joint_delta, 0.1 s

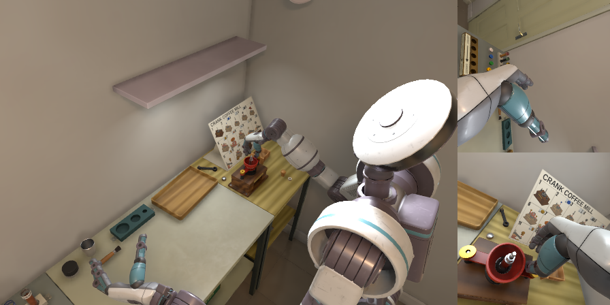R joints 33 27 0 107 20 -88 16, 703 -378 938, 0 0 -100, 99 -16 0, 34, tips 25 31 154, 34 85 155, 9 85 154. L joints 15 20 48 134 49 -66 97, 541 543 1251, 88 -47 11, -47 -80 36, 119, tips 21 14 152, 30 -130 154, 6 -130 154. Torso joints 530. Base. Camera 38 754 2001, 46 -63 -63, -79 -61 4

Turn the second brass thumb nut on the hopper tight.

R504507508485511510489497t497504499i500500500m500500500 L500500500501500500501500 B500500500
